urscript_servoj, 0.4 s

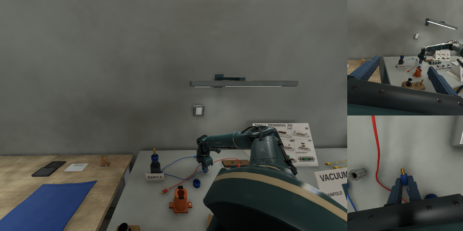R joints 88 90 -118 77 -91 64 113, 305 -649 39, -7 -11 -99, -82 57 0, 15. L joints 25 25 7 131 -83 76 -21, 383 111 400, 28 -96 -7, -96 -28 -3, 110. Torso joints 470. Base. Head -51 18. Camera 88 -72 592, 60 -74 -32, -78 -63 0
servoj([1.5413, 1.5677, -2.0517, 1.3416, -1.5828, 1.1205, 1.9793]) # right
rq_move(221) # right
servoj([0.4445, 0.4409, 0.1176, 2.2947, -1.4559, 1.3255, -0.3720]) # left
rq_move(0) # left
set_torso([0.470])
set_base([0.000, 0.000, 0.0000])
set_head([-0.8879, 0.3213])

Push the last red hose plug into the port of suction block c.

servoj([1.4946, 1.5593, -2.0659, 1.3190, -1.5441, 1.0877, 2.1714]) # right
rq_move(255) # right
set_base([0.000, 0.000, -0.0001])
